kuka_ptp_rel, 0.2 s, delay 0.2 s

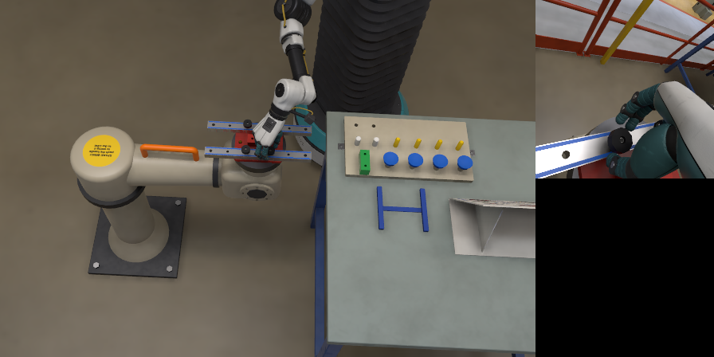R joints 9 50 68 19 -63 62, 396 -689 913, 2 3 -100, 35 -94 -2, 35, tips 15 22 124, 24 72 126, 6 72 125, -10 41 62, -22 39 56. Torso joints 441. Base. Camera 1230 -1180 2524, -41 24 -88, 47 88 2

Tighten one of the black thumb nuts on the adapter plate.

PTP_REL {A1 -1.85, A2 2.32, A3 4.40, A4 4.92, A5 1.51, A6 -6.34}
GRIP(35.3)
SET_little({little_x -0.2, little_y 0.0, little_z 1.5})
